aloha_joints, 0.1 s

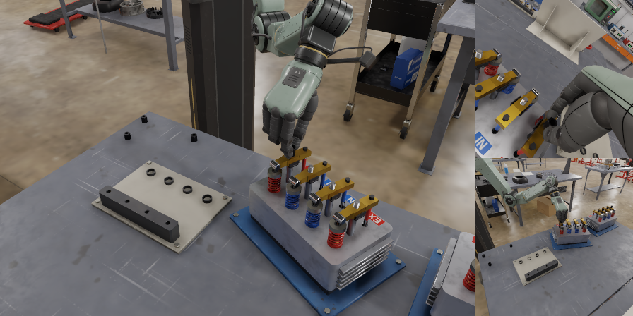R joints 15 27 95 -31 -96 46, 656 -250 199, 2 -2 -100, 33 -94 3, 3, tips 17 40 148, 23 70 150, 8 54 85, -14 50 75. Torso joints 758. Base. Camera 1205 -687 703, -69 39 -61, 50 87 -1
[0.258, 0.472, 1.654, -0.541, -1.677, 0.798, 0.03, 0.017, 0.040, 0.148, 0.023, 0.070, 0.150, 0.008, 0.054, 0.085, -0.014, 0.050, 0.075, 0.758, 0.000, 0.000, 0.000]

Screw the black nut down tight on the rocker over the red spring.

[0.258, 0.472, 1.654, -0.541, -1.679, 0.798, 0.00, 0.021, 0.039, 0.148, 0.021, 0.071, 0.150, 0.008, 0.054, 0.085, -0.014, 0.050, 0.074, 0.758, 0.000, 0.000, 0.000]
